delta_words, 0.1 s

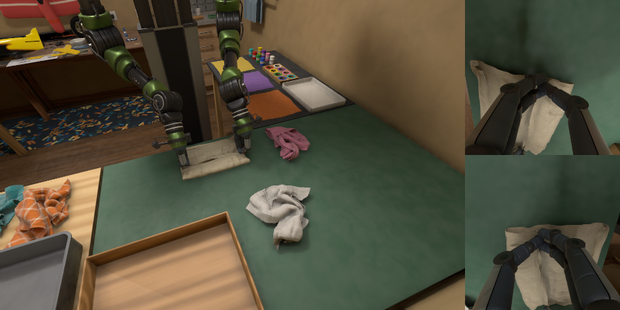R -205 575 548, 0 100 0, -32 0 95, 0, tips 0 -7 145, 12 2 147, -12 0 146. L 19 574 617, -1 100 0, 48 0 -88, 0, tips 0 1 143, 12 -1 147, -12 2 146. Base. Camera 600, -3 70 72, 100 4 0

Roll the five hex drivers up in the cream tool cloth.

R down 4 away 1t500527483i500477487m500479487 L left 1 down 2 away 1t500478485i500522487m500519489 B500500500
